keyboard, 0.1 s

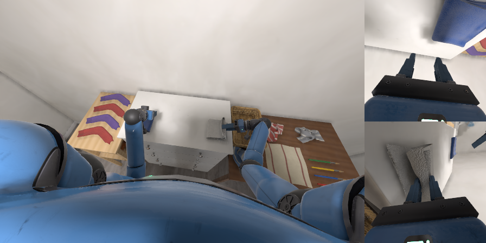R 288 735 384, -85 51 15, -51 -86 3, 24. L -196 623 431, 9 76 64, -99 0 15, 50. Base. Head 9 59. Camera 1172, 0 86 51, 100 0 0

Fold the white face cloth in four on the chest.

R> a1 r4 z28 L> f1 s1
